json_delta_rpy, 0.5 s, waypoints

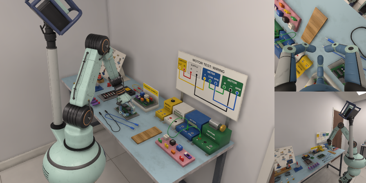R 363 104 123, 17 -45 -88, -10 88 -47, 26, tips 0 -21 133, 19 11 133, -18 11 133. Base. Camera -311 -998 998, 48 73 -48, 83 -56 -2

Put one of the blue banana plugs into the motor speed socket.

{"arm": {"position": {"x": -18.0, "y": 21.2, "z": -76.2}, "rotation": {"roll": -4.9, "pitch": 5.8, "yaw": 7.3}, "thumb": {"thumb_x": 0.0, "thumb_y": 0.1, "thumb_z": 0.0}, "index": {"index_x": 0.3, "index_y": 0.2, "index_z": -0.2}, "middle": {"middle_x": -0.4, "middle_y": 0.0, "middle_z": 0.2}}, "base": {"forward": -0.1, "left": 0.2, "turn_left": 0.0}}
